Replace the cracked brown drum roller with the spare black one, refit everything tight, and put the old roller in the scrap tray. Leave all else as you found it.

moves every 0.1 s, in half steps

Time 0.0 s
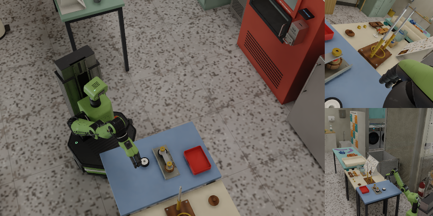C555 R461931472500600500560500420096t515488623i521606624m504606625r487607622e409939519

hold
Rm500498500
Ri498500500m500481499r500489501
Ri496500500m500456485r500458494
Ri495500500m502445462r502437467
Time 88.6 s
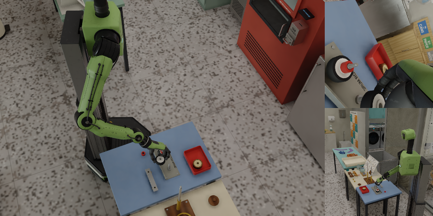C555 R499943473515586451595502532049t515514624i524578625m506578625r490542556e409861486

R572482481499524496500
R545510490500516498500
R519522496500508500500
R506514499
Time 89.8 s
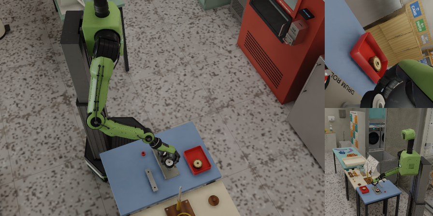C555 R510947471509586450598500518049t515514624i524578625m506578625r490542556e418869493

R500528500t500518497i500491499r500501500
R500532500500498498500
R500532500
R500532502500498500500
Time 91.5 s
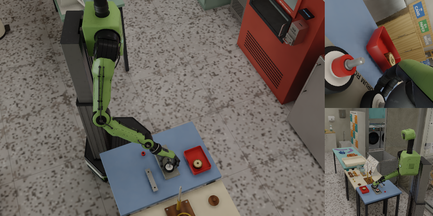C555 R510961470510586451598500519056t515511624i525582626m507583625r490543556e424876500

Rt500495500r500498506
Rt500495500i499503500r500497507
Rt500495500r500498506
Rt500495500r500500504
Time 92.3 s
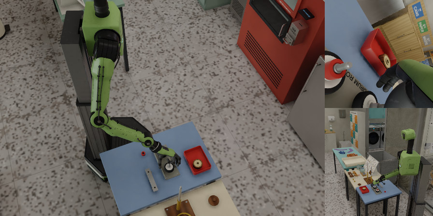C555 R510956471510586451598500519083t515496624i524593626m507594625r490540566e421874498

R500444500498500500500t500503501
R500454500
R500470502t500503500
hold
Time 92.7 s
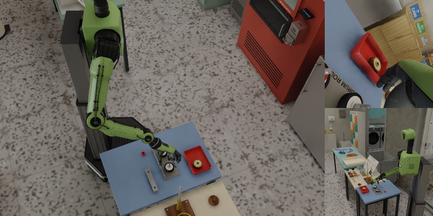C555 R510946471510586450598500519080t515499625i524594626m507594625r490540566e417869492

R502496500
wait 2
R500500500
hold
Rt500498500i499502500m499494499
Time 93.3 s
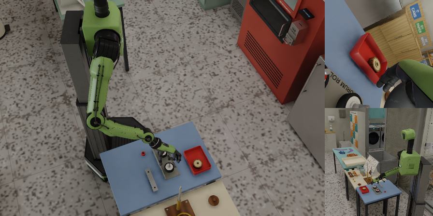C555 R510946471510586450598500519079t515500624i524594626m507594625r490540566e417869492

Rt500495500i496506500m498477492
Rt500491499i493509499m498456472
Rt500491499i493509498m500459457
Rt500493499i496505498m499476463
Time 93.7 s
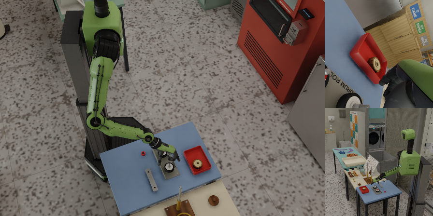C555 R510946471510586450598500519071t515490623i518604625m505547590r490540566e417869492

Rm501492478
Ri499501500m501498493
Ri499501500m500500495
Rm500500497
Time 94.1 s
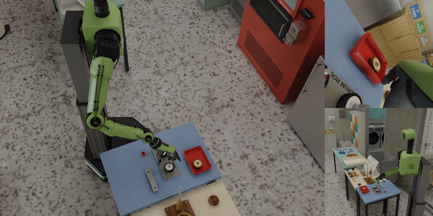C555 R510946471510586450598500519072t515488623i516606624m506544576r490540566e417869492

R493502505500496500500t500506502i499487502
R476508517498488502500t501512502i500488502
R452514530497478503500t500511501i500488501
R429522544497470503500t500511500i500489500
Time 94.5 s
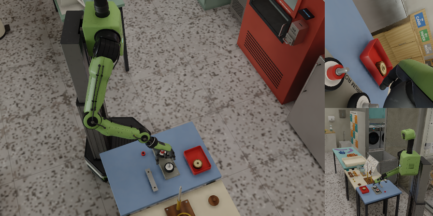C555 R504948475514585450595502530053t515499625i515592626m506544574r490540566e413868492

R413526552498466502500t500509500i500489500
R405530559500466500500t500510500i500489500
R403530560500468498500t500511500i500489500
R405528559500472498500t500509500i500494500
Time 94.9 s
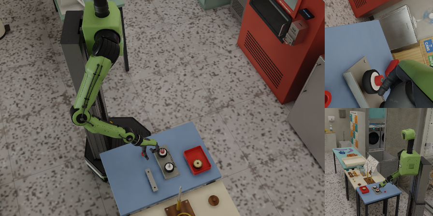C555 R487954485525585453587502549036t515510625i515579626m506544574r490540566e400864495

R415524553500480498500t500509500i500495500
R434518541502486498500t500499500i500496500
R455512527502492498500t501504499i501490498m500500498r500500499
R477504513t500504500i500499500m500500501r500501500
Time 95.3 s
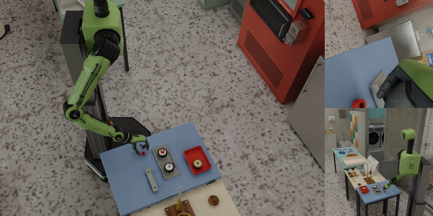C555 R473958495531585457581500559025t515517624i516570625m506544573r490540565e391862500

R493500505t500505500m500500501r500500501
Rt500504500i500498500m500500501r500500501
Rt500501500i500501500
R500504500
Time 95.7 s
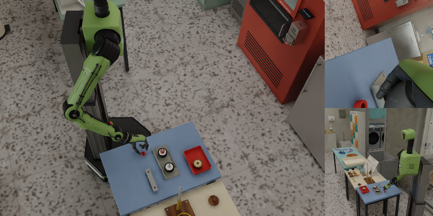C555 R473958495531585457581500559022t516521625i516572625m506543574r490540566e391862500

R498518500500504500500
R500530500500506500500t500501500i500499500
R500536500500506500500t500506499i500494499m500500499r500500499
R502528500500506500500t500504500i500496500m500501500
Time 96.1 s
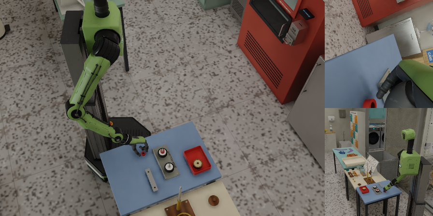C555 R472964495530585456583500556018t516524624i516570625m506543574r490540566e392865504

R500516502t500505499i500496499m500500499
Rt499500500i499500500m500500501
Rt500503500i500497500
Rt500499501i500501501r500500501
Rt500504500i500497500
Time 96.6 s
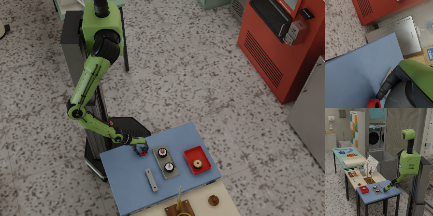C555 R472965495529585456584500555015t515526625i516568625m506543574r490540566e393867506

Rt500504500i500496500
Rt500505500i500495500
Rt500504500i500496500
Rt499500500i500499500
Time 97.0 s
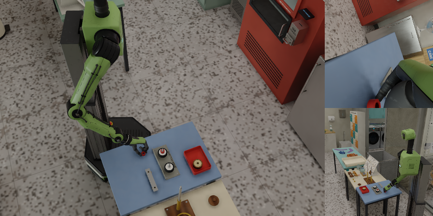C555 R472965495529585456584500555009t515530625i515565626m506543574r490540566e393867506

Rt500505498i500494498m500500499r500500499
Rt501511497i501489497m500500497r500500497
Rt502514496i502487496
Rm500500497r500500497
Rt501514496i502487496m500500497r500500497
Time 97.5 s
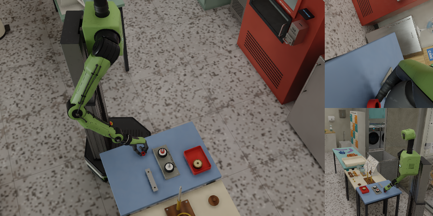C555 R472965495529585456584500555007t515531624i516563625m506544571r490540563e393867506

Rm500500497r500500497
Rm500500497r500500497
R500492498m500500497r500500497
R503470497502498500500
